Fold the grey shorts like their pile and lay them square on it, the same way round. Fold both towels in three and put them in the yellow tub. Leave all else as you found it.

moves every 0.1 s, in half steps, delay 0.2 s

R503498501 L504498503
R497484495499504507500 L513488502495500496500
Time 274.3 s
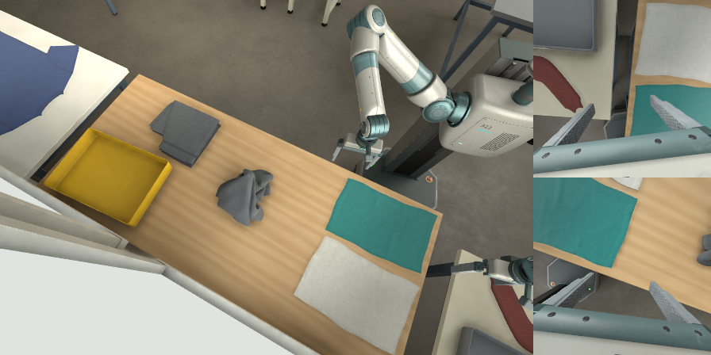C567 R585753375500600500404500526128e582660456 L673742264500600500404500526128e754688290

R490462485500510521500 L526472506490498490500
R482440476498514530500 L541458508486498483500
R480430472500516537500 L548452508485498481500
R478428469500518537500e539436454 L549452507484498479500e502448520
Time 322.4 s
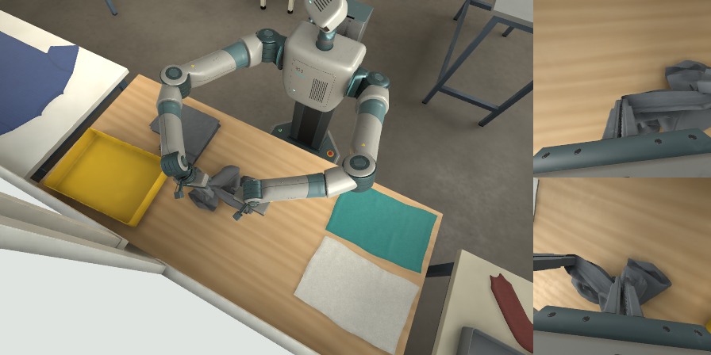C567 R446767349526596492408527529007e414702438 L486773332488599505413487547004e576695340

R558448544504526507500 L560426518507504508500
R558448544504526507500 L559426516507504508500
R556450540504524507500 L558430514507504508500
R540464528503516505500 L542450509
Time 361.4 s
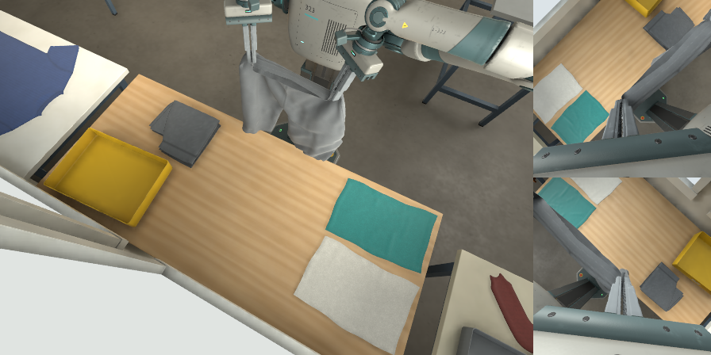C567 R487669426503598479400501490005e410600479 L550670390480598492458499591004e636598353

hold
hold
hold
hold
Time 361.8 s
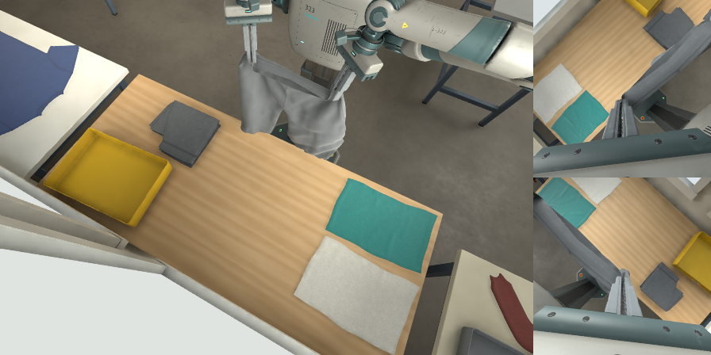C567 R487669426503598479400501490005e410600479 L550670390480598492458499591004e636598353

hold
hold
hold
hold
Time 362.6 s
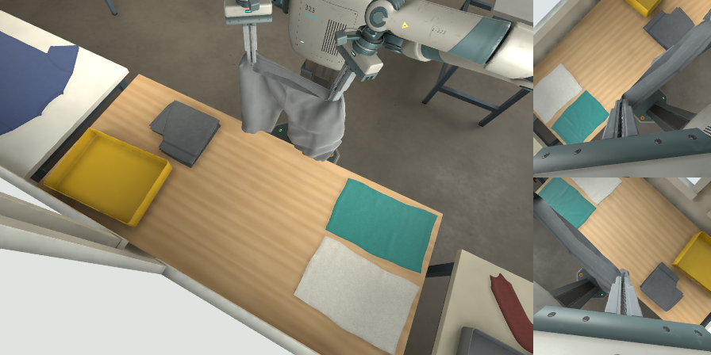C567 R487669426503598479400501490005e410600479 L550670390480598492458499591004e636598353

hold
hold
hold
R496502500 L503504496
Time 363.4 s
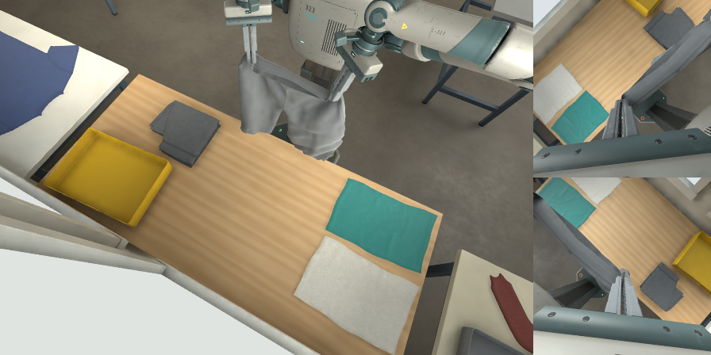C567 R486671424503598479400501490005e409603477 L549672389480597491458499591004e634601350

R464594442494500501500 L469590435e487566464
R467588447492500502500 L472586440494498506500e487564468
R468584449492500502500 L474582444494498506500e487562473
R468582449492500502500e485562481 L474582444e489566472
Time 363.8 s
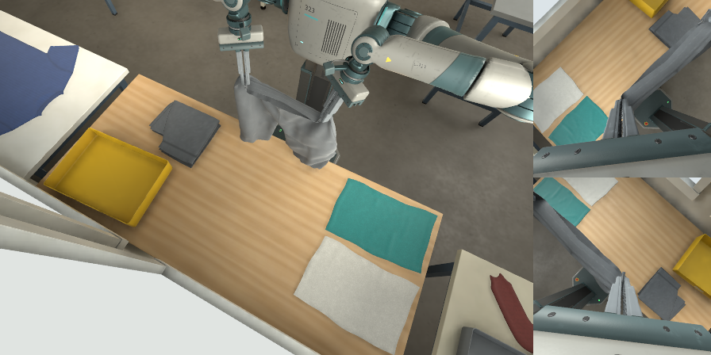C567 R479689412503597476400501491005e404615472 L542689377477597490458499591004e631612344

R466582446494500501500e487560480 L473582442496500505500e488568477
R467584443494500501500 L474584439496500505500e490566478
R467584443494500501500 L473584437496500505500
R466584446494500501500 L474584439496500505500
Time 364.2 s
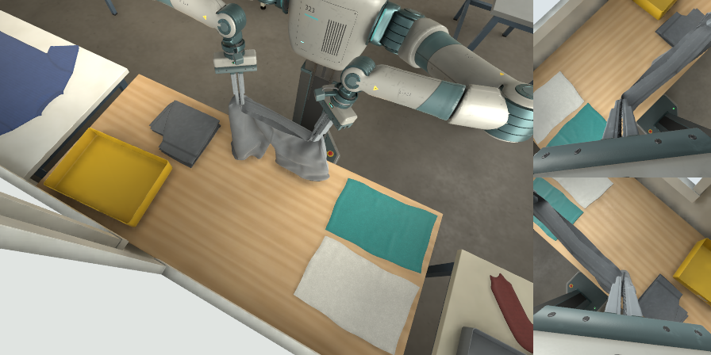C567 R474701405504596472400501491005e402625469 L537702369474596489457499590004e630623340

R465580444494500501500 L472580440494498506500
R465578444494502501500 L471578438494498506500
R464576442492502502500 L470576437494498506500
R463576440492502502500e499554482 L472576436494498506500
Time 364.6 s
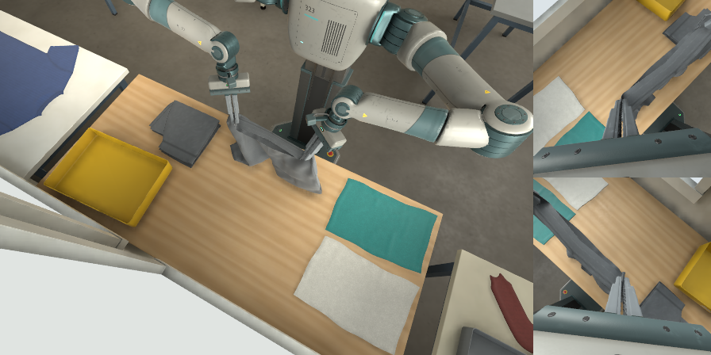C567 R468717393504595469400501491005e401636466 L531717357470595487457499590004e628634337

R463576440492502502500e503550480 L472576436494496506500
R463576440492502502500e505548479 L472576436494496506500e479550491
R464578442492502502500e505550479 L470576437494496506500e477550492
R464576442492504502500e505548479 L469576435494498506500e476552493
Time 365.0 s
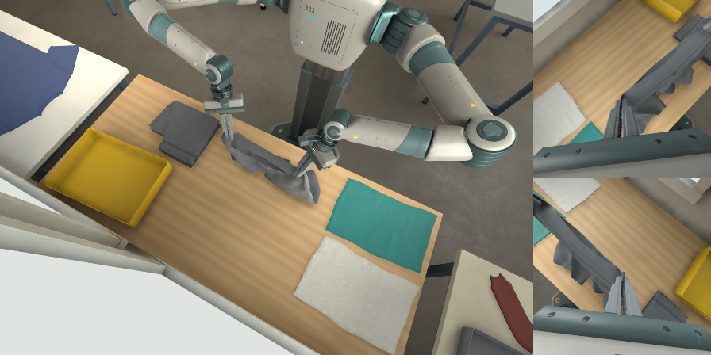C567 R463729384504594465400501492005e401645463 L526729348468593485456500590004e625644335

R464578442494504501500 L469576435494498506500e476552493
R463576440491504500500e506532478 L471576434494498506500e475552496
R460578435491502500500e512554475 L469578430495496507500e469554497
R457578430491504500500 L466578425495494507500
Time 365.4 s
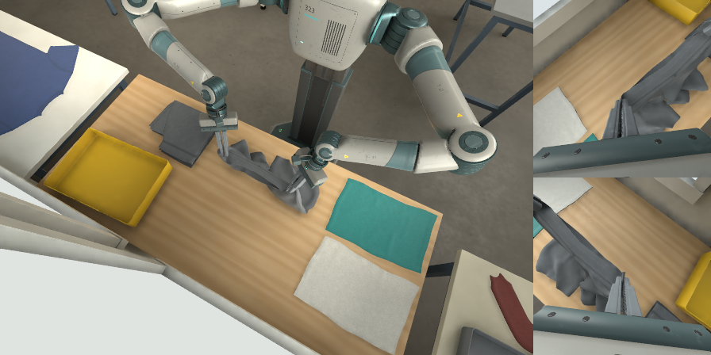C567 R457742374503592462400501494005e402653459 L519742338465592482455500589004e621652334

R457580425492504502500 L464580422495494507500
R454580425490506503500 L461580421495494507500
R454582425489504501500 L461580421492496507500
R455580426489504501500e527556462 L463580420492496507500e449556503
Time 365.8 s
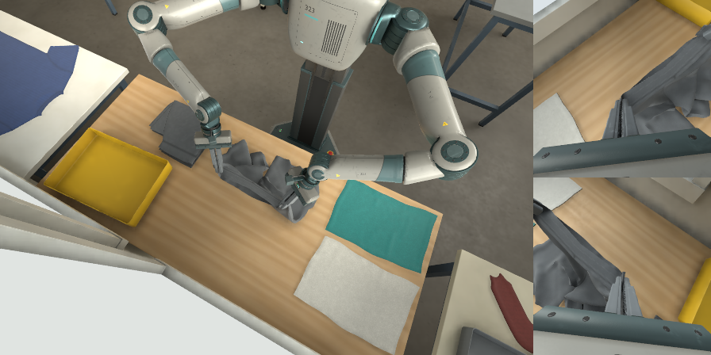C567 R450755362503590457400501495005e404662455 L513755325461590480453499588004e616661334

R455580426489504501500e532554458 L464578422492496507500e448558505
R454578425489506501500 L463578420493494508500e442558507
R452576421489506501500 L459574417493494508500e437558509
R451570418489506501500 L457570412493494508500e430558513
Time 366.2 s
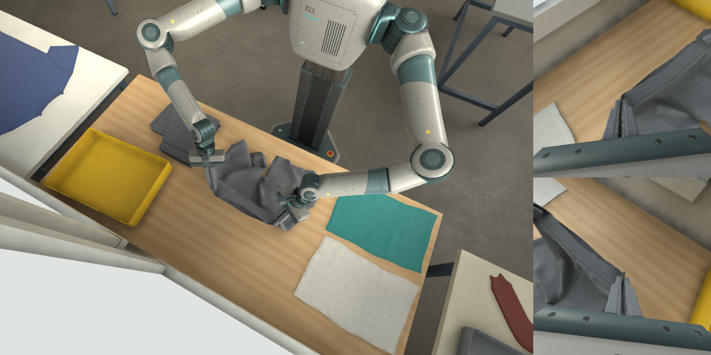C567 R442771347502588452400501498005e409672448 L504770311458587476451499587004e608671335

R449568414490504503500 L456566410493494508500e423558517
R449566414489504504500 L455564409491494509500e413560520
R448566412489504504500 L456566408491496509500
R451562418488506502500 L459562413490496508500
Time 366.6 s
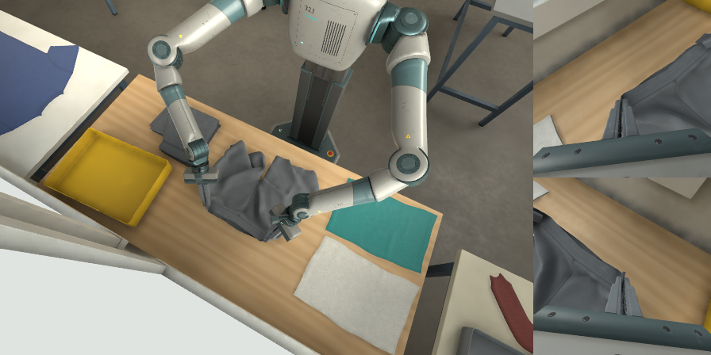C567 R434783332501585447400501500005e417680439 L496782296454585473448499586004e596680337

R464542442 L473540437
R479520470 L486520466495496503500
hold
L503496501
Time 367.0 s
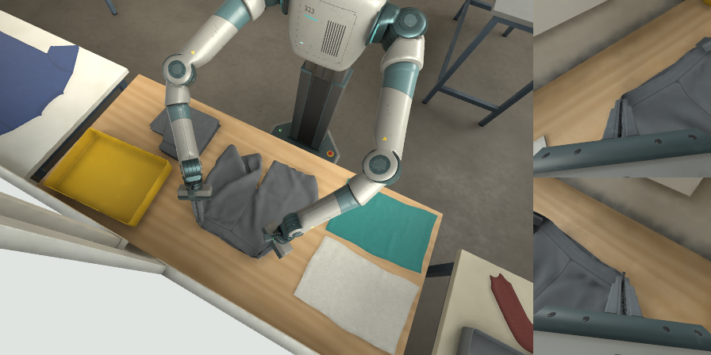C567 R427792321499582443400501502005e426689432 L489791284451582470447500585004e584688342

hold
hold
hold
R513472525503498501500 L513474525501500497500
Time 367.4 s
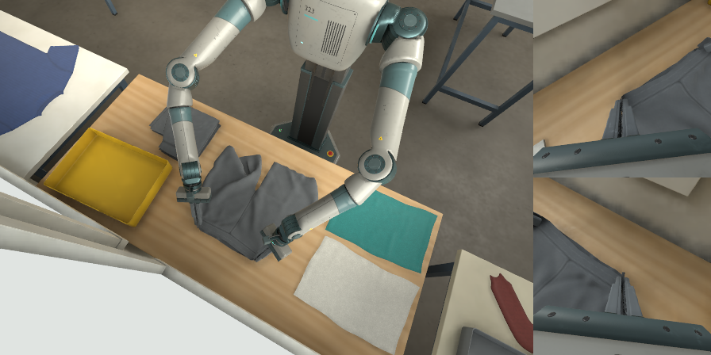C567 R427791321499582443400500503005e427689432 L489791284451582469447500585004e584689342

R525446546507498501500 L525448546503502494500
R534424563510496501500e447430531 L534424563504504491500
R539418572512496500500e449430532 L539420572506504490500
R539420572512496500500e455434531 L539420572506504490500
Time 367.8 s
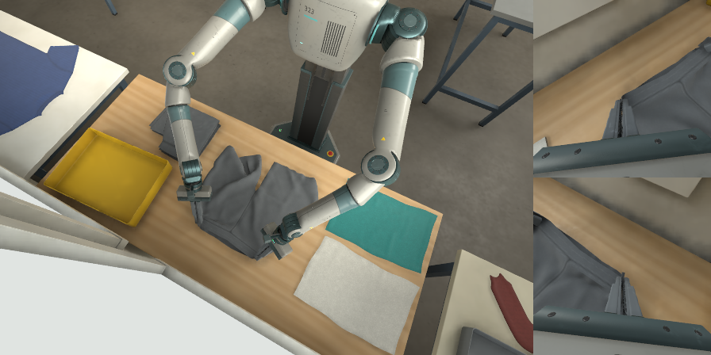C567 R430785326499583445400500502005e421683435 L492785289453583470447500585004e590682338

R538420570512496500500e461436528 L538422570507504492500
R537418568512496500500e463436532 L538420570507504492500
R537414568509494500500e465436533 L538416570505504493500e545432487
R538412570509496500500e468436533 L539412572505504493500
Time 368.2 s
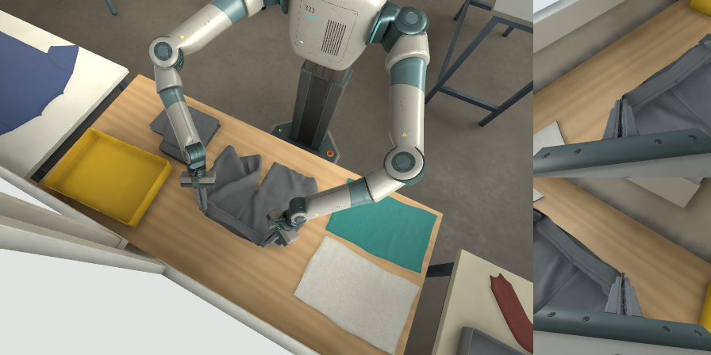C567 R436772337500586450400500500005e413671442 L498771300456586474449500586004e600670335

R539410572509496500500 L539410572504504491500
R539410572509496500500 L539410572504504491500
R537410571509496500500 L539410572505504493500
R537410571509496500500 L539412572505504493500
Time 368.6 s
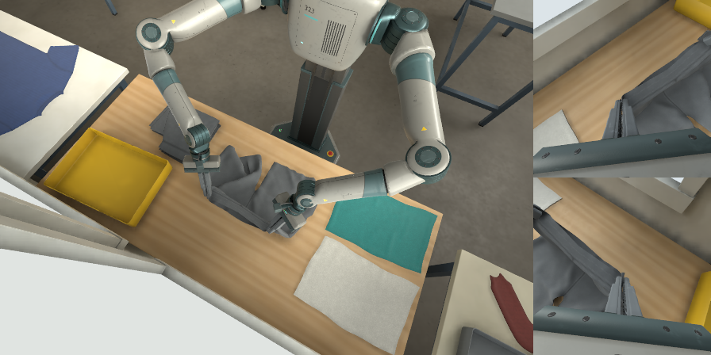C567 R442759347501588453400500498005e407661449 L504758311459588476451500587004e609659333

R538408570510494501500e485436526 L541412571505504493500e534438504
R538408570e487434526 L539412572505504493500e532436505
R538408570510496501500 L540410569502504492500e531432506
R538406575510496501500 L540406574504504491500
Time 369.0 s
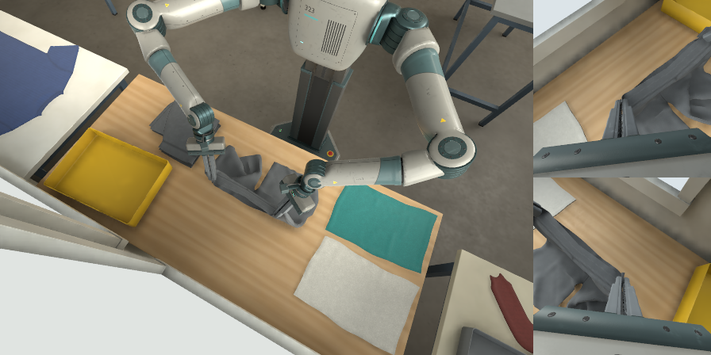C567 R449742359502590457400500495005e404650455 L511742323462590479453500588004e616648334

R540402578512496500500 L542402577504504491500
R541400580512496500500 L544400581506504490500
R542398582512496500500 L545400583506504490500
R542398582513496502500e502428524 L547400582506504490500e521428518
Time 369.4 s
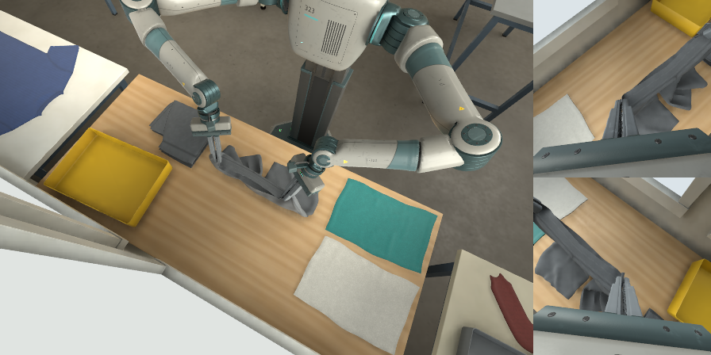C567 R456726372503592461400500494005e402640461 L518726336465592482454500589004e622638335

R542398582e506426524 L547400582505502488500e518424520
R542398582513498502500 L546398580505502488500e516426521
R542398582513496502500 L547398582505502488500e515428524
R542396582513496502500 L544398581506504490500e514430526
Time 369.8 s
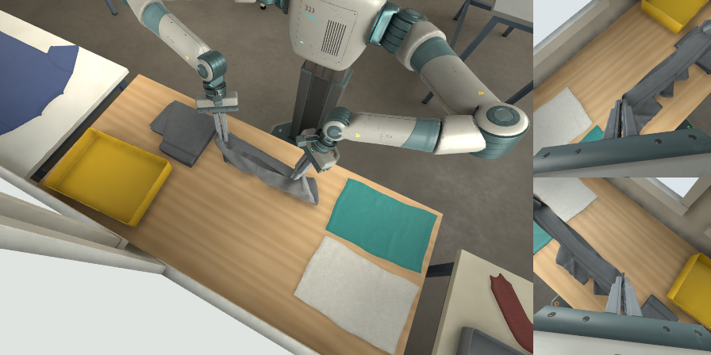C567 R464709385503594466400500492005e402628466 L526709349469594485456500590004e626625338

R542400582512496500500 L547402582506504490500e516428530
R543410583510498501500 L547412582504502491500
R543422583510498501500 L548424583504502491500
R544432585508498502500 L548434583502502492500
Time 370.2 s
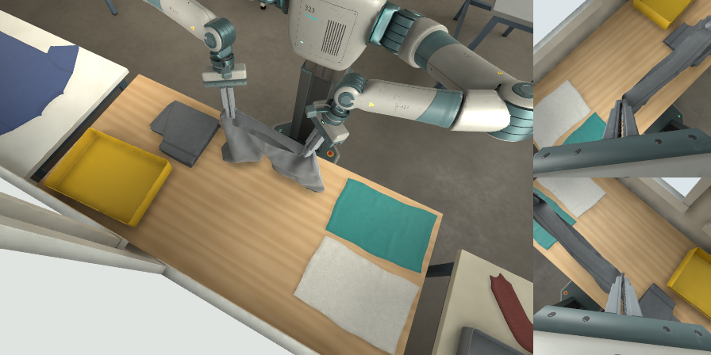C567 R470694396503596471400500491005e405616471 L532694360473595487457500590004e630613343

R543434583508498502500 L548436583502502492500
R544436585510500501500 L548438583502500492500
R542436586 L549436585504500491500e509442534
R543436588509500500500 L549436585e511442537
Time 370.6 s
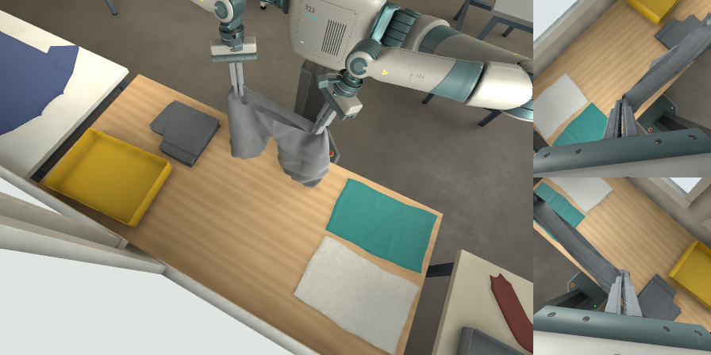C567 R479681411502597475400500491005e407607475 L541681375477597489457500590004e633604348

R541438583507498501500 L546440580503502494500e512446539
R530456559 L534458559
R515476533505498502500 L519478531502500495500
hold
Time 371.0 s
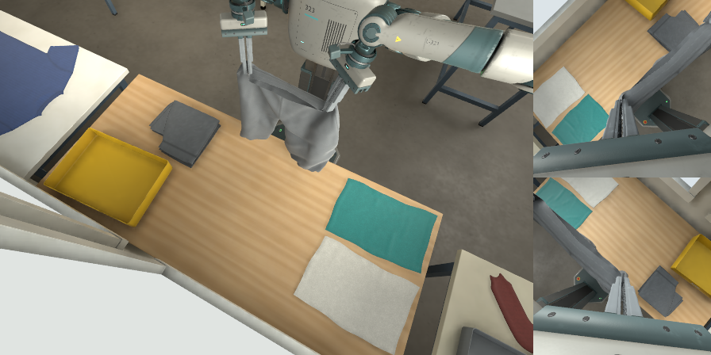C567 R486671424502597478400500491005e411599480 L548672388479597490457500590004e636595354

hold
R499500503
hold
B496500500
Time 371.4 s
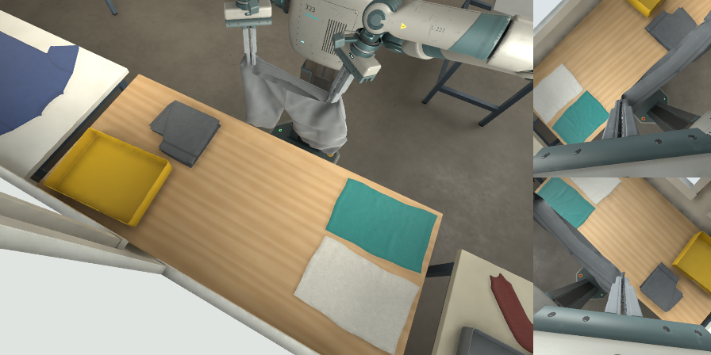C567 R486671424503598479400501491005e411598480 L549671389480598491457500590004e635594355

B484500500
B468500499
B454500499
B445500499
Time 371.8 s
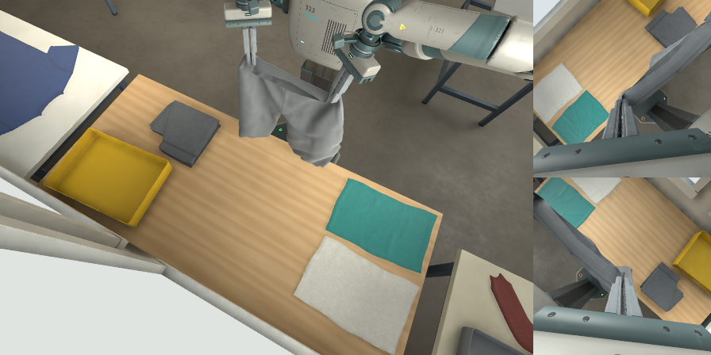C567 R487671427503598480400501491005e414598485 L550672391481598491457499590004e638594360

B443500500
L505498504 B449500499
B462500499
B479500500
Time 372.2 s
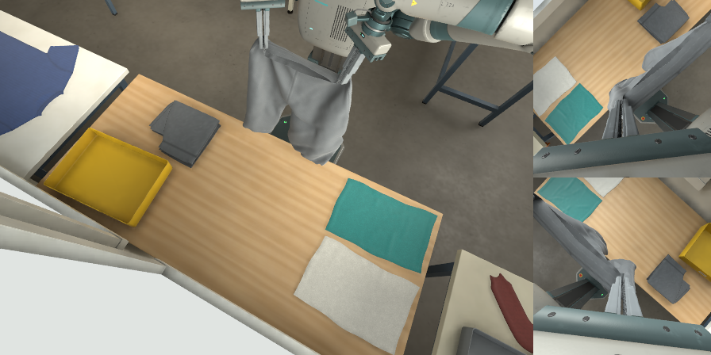C567 R500670449502598479400500491005e425598505 L562670413480597490457500590004e649594379

hold
hold
hold
hold
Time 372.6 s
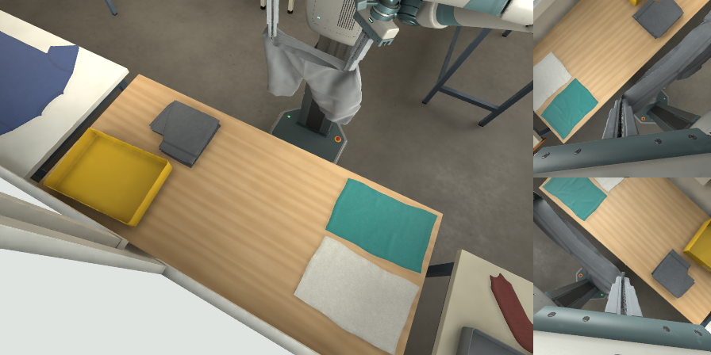C567 R502671454502598479400501491005e427598509 L565671418480598491457500590004e651594384

hold
hold
hold
hold
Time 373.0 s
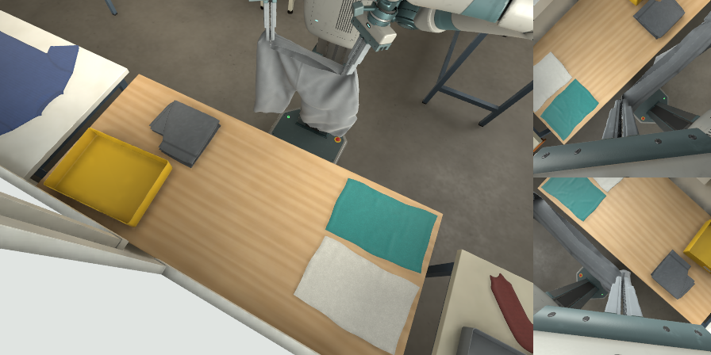C567 R503670454502598479400501491005e427598510 L565671419480598491457500590004e651594384

hold
hold
hold
hold
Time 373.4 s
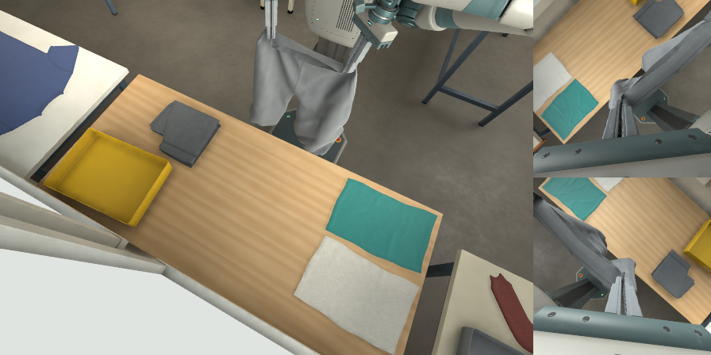C567 R502671454502598479400501491005e427598509 L565671418480598491457500590004e651594384

R503498505500500500500 L503498505500500500500
hold
hold
hold
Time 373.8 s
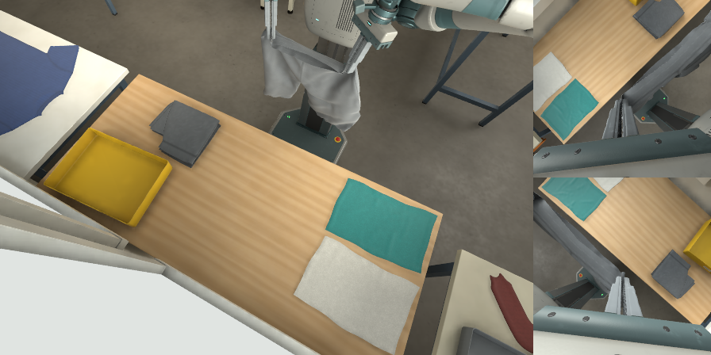C567 R503671454503598479400501491005e427598510 L565671419480598491457500590004e651594384

L503498501
hold
hold
hold
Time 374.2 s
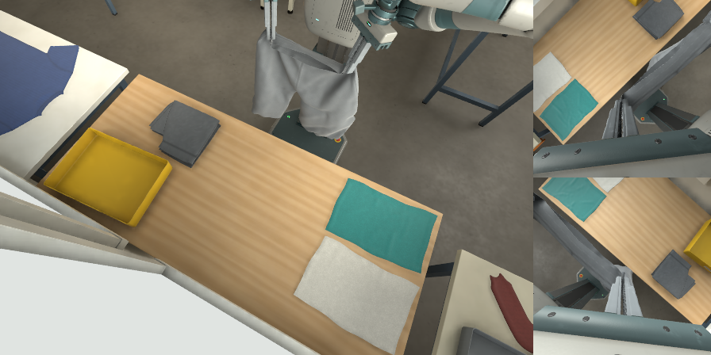C567 R503671454503598479400501492005e427598510 L564671418480598491457499590004e651594384

hold
hold
hold
hold
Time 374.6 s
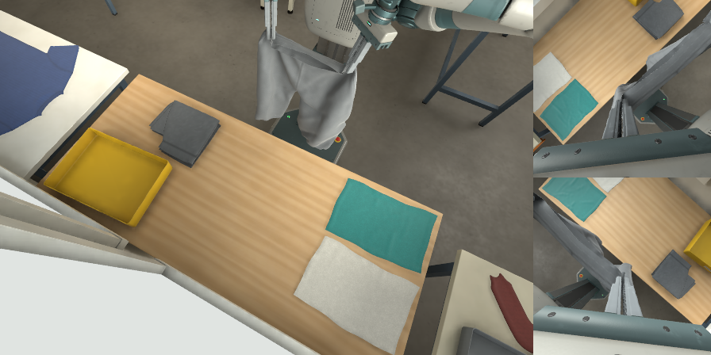C567 R503671454503598479400501492005e427598510 L565671419480598491457499590004e651594384

hold
hold
hold
hold
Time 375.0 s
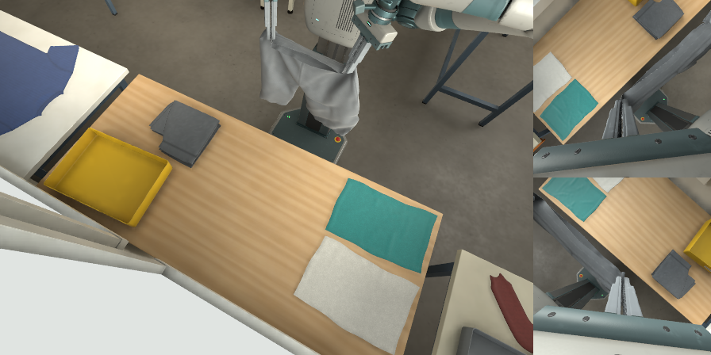C567 R503671454503598479400501492005e427598510 L565671419480598491457499590004e651594384

hold
hold
hold
hold
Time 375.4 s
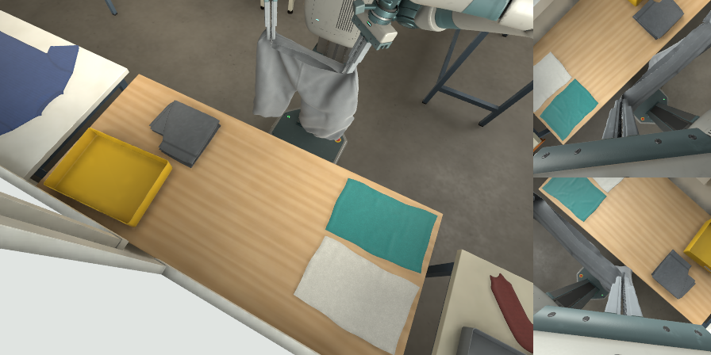C567 R503671454503598479400501492005e427598510 L565671418480598491457499590004e651594384

hold
hold
hold
hold
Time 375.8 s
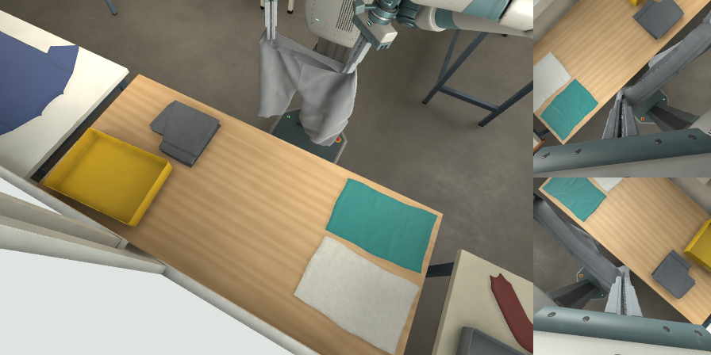C567 R503671454503598479400501492005e427598510 L565671419480598491457499590004e651594384

hold
hold
hold
hold
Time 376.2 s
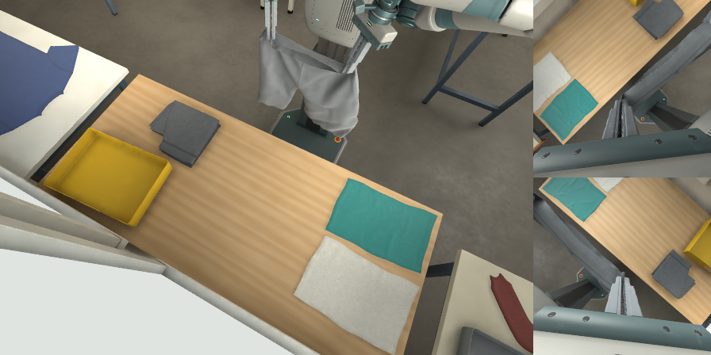C567 R503671454503598479400501492005e427598510 L565671419480598491457499590004e651594384

hold
hold
hold
hold
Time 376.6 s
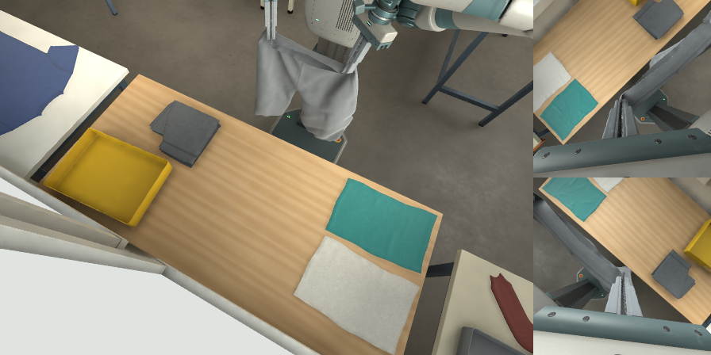C567 R503671454503598479400501492005e427598510 L565671418480598491457499590004e651594384

hold
hold
hold
hold
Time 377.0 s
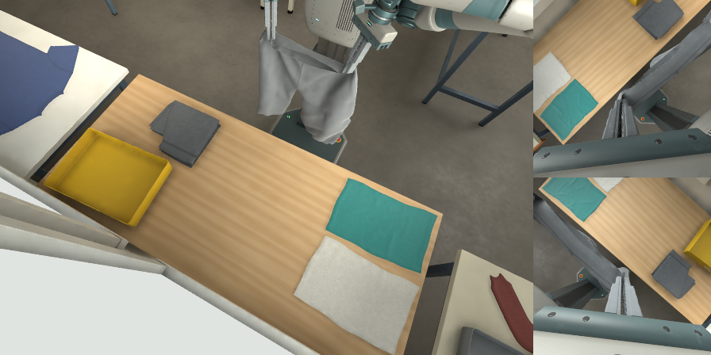C567 R503671454503598479400501492005e427598510 L565671418480598491457499590004e651594384

hold
hold
hold
hold
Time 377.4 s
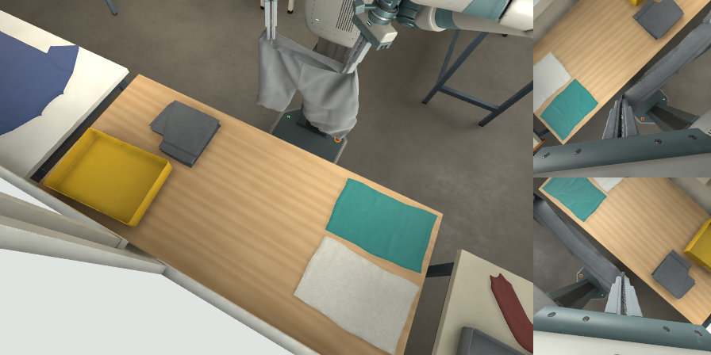C567 R503671454503598479400501492005e427598510 L565671418480598491457499590004e651594384

hold
hold
hold
hold
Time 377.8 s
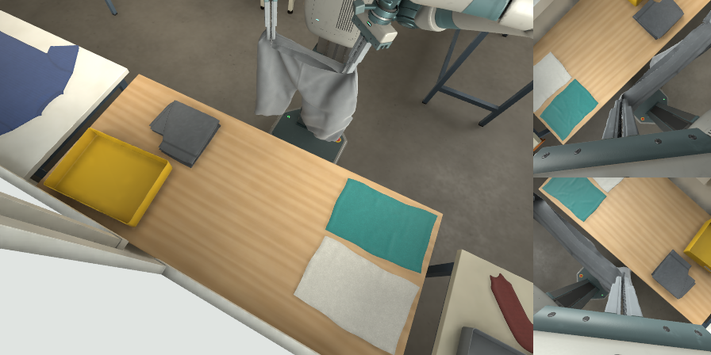C567 R503671454503598479400501492005e427598510 L565671418480598491457499590004e651594384

hold
hold
hold
hold
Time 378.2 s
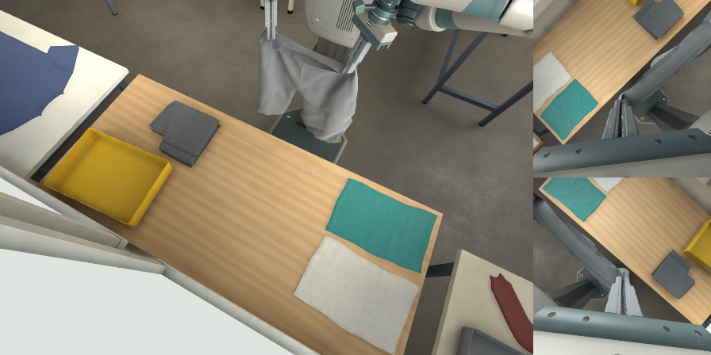C567 R503671454503598479400501492005e427598510 L565671418480598491457499590004e651594384

hold
hold
hold
hold
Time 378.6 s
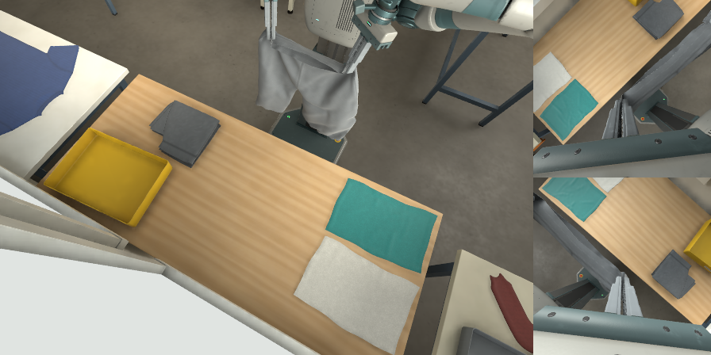C567 R503671454503598479400501492005e427598510 L565671418480598491457499590004e651594384

hold
hold
hold
hold
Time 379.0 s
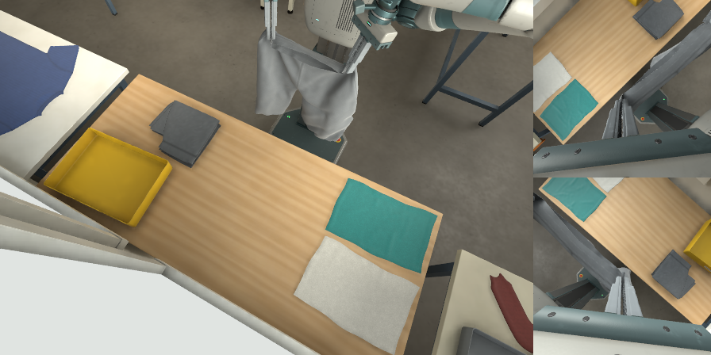C567 R503671454503598479400501492005e427598510 L565671418480598491457499590004e651594384

hold
hold
hold
hold
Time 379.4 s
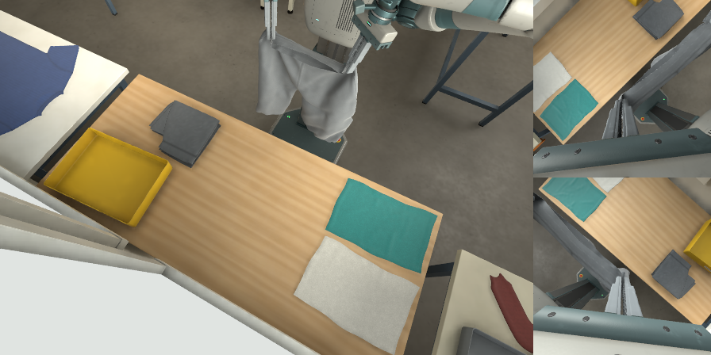C567 R503671454503598479400501492005e427598510 L565671418480598491457499590004e651594384

hold
hold
hold
hold
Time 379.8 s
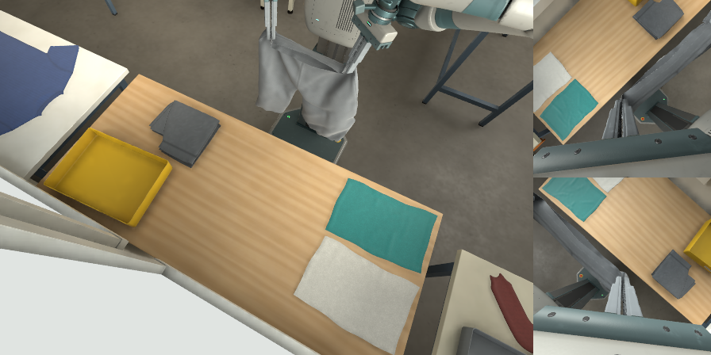C567 R503671454503598479400501492005e427598510 L565671418480598491457499590004e651594384

hold
hold
hold
hold
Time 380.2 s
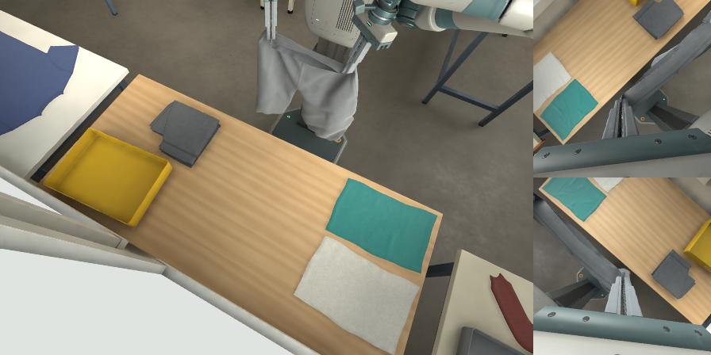C567 R503671454503598479400501492005e427598510 L565671418480598491457499590004e651594384

hold
hold
hold
hold
